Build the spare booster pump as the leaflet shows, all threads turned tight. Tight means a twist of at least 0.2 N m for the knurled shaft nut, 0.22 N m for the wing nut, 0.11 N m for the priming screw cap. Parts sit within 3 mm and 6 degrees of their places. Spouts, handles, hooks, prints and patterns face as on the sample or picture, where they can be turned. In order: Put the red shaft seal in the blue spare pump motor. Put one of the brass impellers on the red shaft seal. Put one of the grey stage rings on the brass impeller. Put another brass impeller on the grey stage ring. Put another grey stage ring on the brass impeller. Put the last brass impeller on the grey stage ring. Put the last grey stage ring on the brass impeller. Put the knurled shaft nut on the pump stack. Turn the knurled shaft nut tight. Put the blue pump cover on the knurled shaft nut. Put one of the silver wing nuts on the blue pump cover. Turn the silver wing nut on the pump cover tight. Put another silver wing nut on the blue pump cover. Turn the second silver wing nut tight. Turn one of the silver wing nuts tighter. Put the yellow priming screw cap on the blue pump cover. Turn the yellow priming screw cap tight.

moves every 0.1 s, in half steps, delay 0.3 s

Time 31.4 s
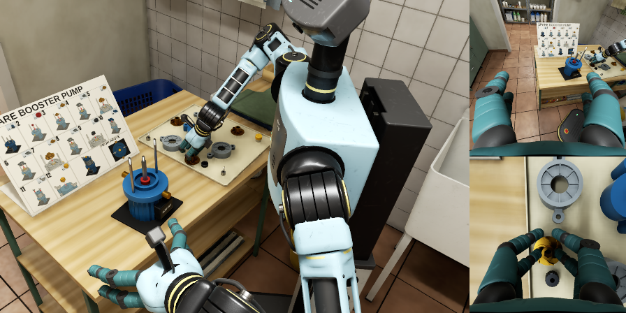C538 R473712522465590525558500582008t519488631i519512631m481517631r481484631e537614548 L471621340444543571576492565112t519566631i519434631m481434631r481566631e551655312

Rt500503499i500496498m500496499r500504499
Rt500510494i500484491m500482493r500517493
Rt500513492i500479487m500477490r500522490
Rt500506497i500490495m500489496r500511496
Rt500499500i500499499m500497499r500503499
R501496498
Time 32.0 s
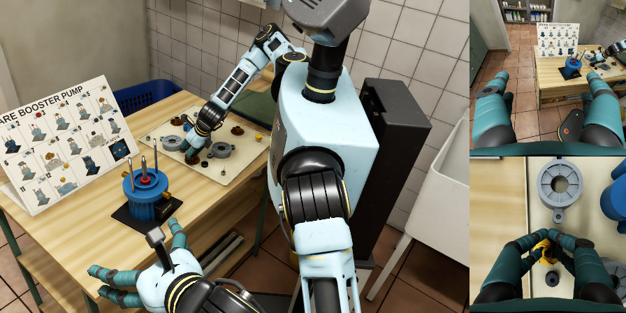C538 R473712523465591525558500582000t519495630i519506630m481516630r481485630e537614548 L471621340444543571576492565112t519566631i519434631m481434631r481566631e551655312

R501476498i500499499
R501450498
R496416494i500498499
R488392487
R479380480500498500500
R473378476
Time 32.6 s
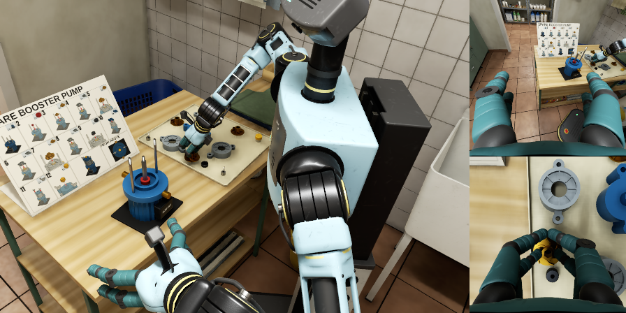C538 R472705522465590525558500581000t519493630i519507630m481517631r481484630e542613548 L471621340444543571576492565112t519566631i519434631m481434631r481566631e551655312

R466380469500498500500i500497499
R465382462500498500500t500502499
R465386449
R466392439500496500500
R469400425t500502500
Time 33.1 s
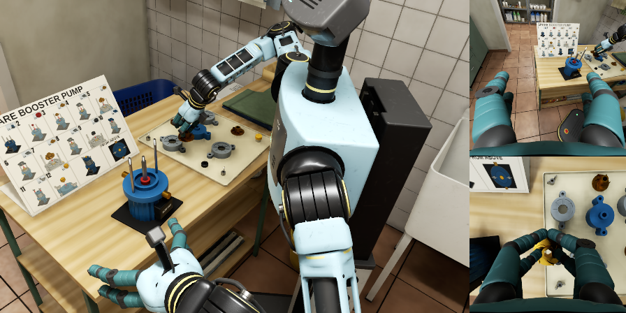C538 R465676515465591524557500582000t519493630i519507630m481517631r481484630e544611548 L471621340444543571576492565112t519566631i519434631m481434631r481566631e551655312

R471410414500496500500
R474424400500496500500
R475438390500494500500
R480454383500494500500
R484466378500494500500e386462439
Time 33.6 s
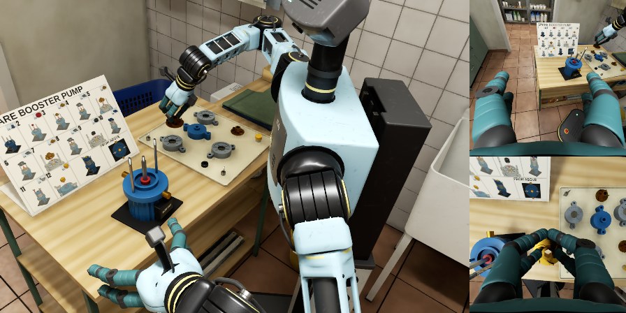C538 R459657499464590523555500584000t519494631i519507630m481517631r481484630e526606546 L471621340444543571576492565112t519566631i519434631m481434631r481566631e551655312

R487480375500494500500
R489488373499494502500
R493498381497494501500
R495504392497494501500
R500506415
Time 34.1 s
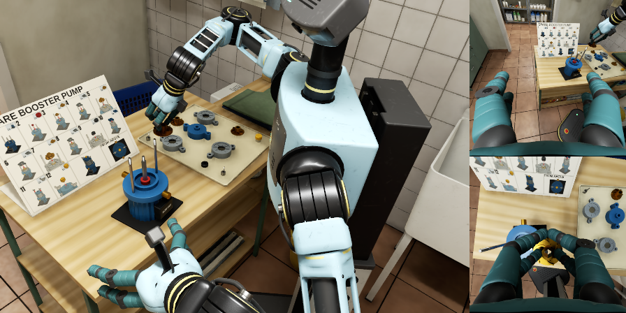C538 R454650469463590523551499586000t519494631i519507630m481517631r481484630e501598531 L471621340444543571575492565112t519566631i519434631m481434631r481566631e551655312

R500506439498496499500
R501502466
hold
hold
hold
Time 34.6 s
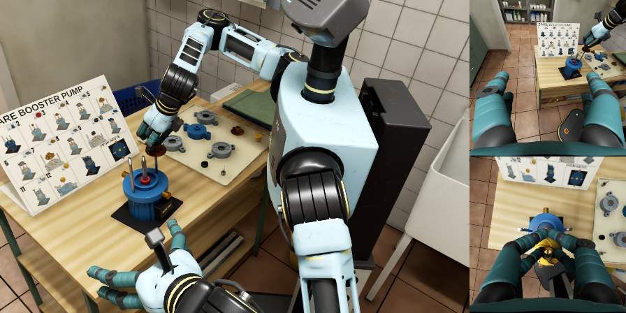C538 R453651454463591521549499587000t519494631i519507630m481517631r481484630e488597517 L471621340444543571576492565112t519566631i519434631m481434631r481566631e551655312

hold
hold
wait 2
R503498503
hold
R503498503
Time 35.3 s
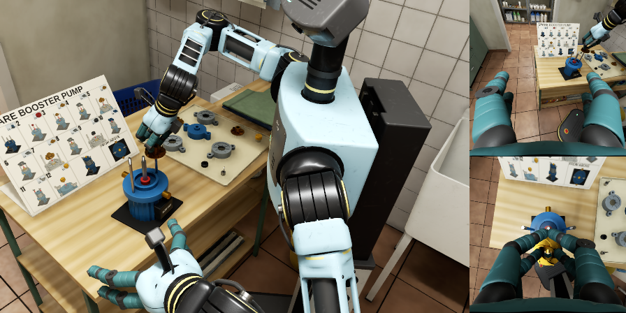C538 R453651454463591521548500588000t519494631i519507630m481517631r481484630e488598517 L471621340444543571576492565112t519566631i519434631m481434631r481566631e551655312

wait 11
R487510512
R469520521
R458528528
R457532527
R465538522
